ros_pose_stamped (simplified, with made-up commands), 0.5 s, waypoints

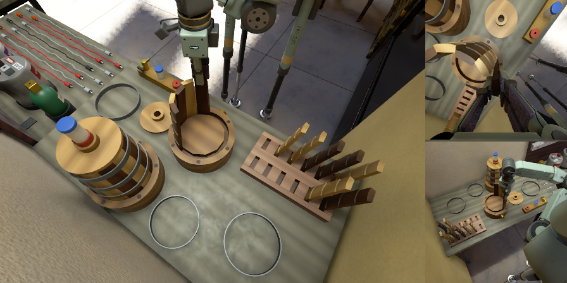R 568 -48 248, 0 0 -100, -94 -35 0, 11. Base. Camera 914 148 652, -41 -19 -89, -41 91 -1
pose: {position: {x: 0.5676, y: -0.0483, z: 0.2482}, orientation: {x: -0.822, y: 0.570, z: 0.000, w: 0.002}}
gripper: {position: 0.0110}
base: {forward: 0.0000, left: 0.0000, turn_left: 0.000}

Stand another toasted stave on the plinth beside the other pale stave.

pose: {position: {x: 0.5826, y: -0.0428, z: 0.2369}, orientation: {x: -0.821, y: 0.569, z: 0.024, w: -0.035}}
gripper: {position: 0.0002}
base: {forward: -0.0002, left: 0.0000, turn_left: 0.000}
